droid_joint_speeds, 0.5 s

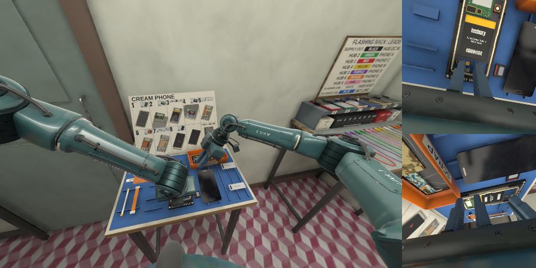R joints 73 39 -78 91 -81 67 -45, 496 -81 64, -1 53 -85, -100 -2 0, 19. L joints 109 8 -124 118 70 -62 116, 388 15 34, 36 1 -93, 3 -100 0, 16. Torso joints 389. Base. Camera 116 -16 481, 80 -14 -58, -18 -98 0

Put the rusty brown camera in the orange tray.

[0.01, -0.18, -0.04, -0.06, -0.08, -0.05, 0.13, 0.83, 0.08, 0.21, -0.09, 0.07, -0.13, 0.23, -0.50, 0.80, 0.000, 0.000, 0.000, 0.000]
